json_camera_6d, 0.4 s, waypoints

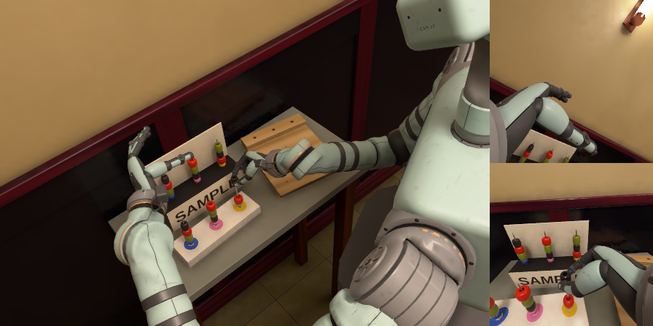R -22 39 1111, -63 66 41, -27 -68 68, 6, tips 14 25 104, 13 49 105, 6 38 53. L -144 -34 830, 54 -63 56, 84 45 -30, 81, tips 13 10 103, 18 -89 104, 3 -89 105. Camera 962, -12 -68 -72
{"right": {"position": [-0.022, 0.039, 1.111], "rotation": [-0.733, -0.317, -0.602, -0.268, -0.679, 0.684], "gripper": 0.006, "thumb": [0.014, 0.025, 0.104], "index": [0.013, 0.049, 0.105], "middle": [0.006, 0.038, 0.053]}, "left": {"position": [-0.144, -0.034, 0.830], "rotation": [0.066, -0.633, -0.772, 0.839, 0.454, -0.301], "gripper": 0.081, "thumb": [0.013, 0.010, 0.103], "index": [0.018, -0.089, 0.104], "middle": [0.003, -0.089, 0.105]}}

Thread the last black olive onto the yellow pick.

{"right": {"position": [-0.017, 0.068, 1.142], "rotation": [-0.734, -0.316, -0.601, -0.268, -0.679, 0.684], "gripper": 0.000, "thumb": [0.014, 0.040, 0.099], "index": [0.015, 0.035, 0.100], "middle": [0.006, 0.038, 0.053]}, "left": {"position": [-0.144, -0.034, 0.830], "rotation": [0.067, -0.633, -0.771, 0.839, 0.454, -0.300], "gripper": 0.081, "thumb": [0.013, 0.010, 0.103], "index": [0.018, -0.089, 0.104], "middle": [0.003, -0.089, 0.105]}}
